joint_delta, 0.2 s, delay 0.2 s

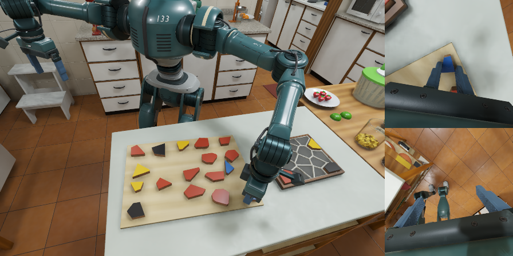R joints 108 63 -93 118 -77 98 -125, 385 -263 1082, 0 0 -100, 0 -100 0, 110. L joints 86 70 -100 74 -87 76 85, 467 513 908, 0 -1 -100, 99 -15 0, 29. Torso joints 423. Base. Camera 792 432 1441, -68 -24 -69, -37 93 5

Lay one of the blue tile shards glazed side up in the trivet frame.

L529518515521495542472497 B500500500
